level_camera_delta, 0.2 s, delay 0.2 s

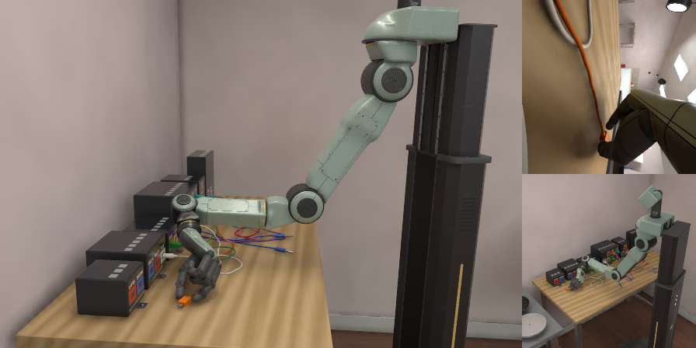R -167 506 998, -31 61 -73, 90 -5 -43, 14, tips 19 33 149, 20 80 150, 8 52 89, -14 48 79. Base. Camera 525, 0 20 98, 100 -1 0

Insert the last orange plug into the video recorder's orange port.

R500504500501500500501t500499500i500500500m500500500r500500500 B500500500
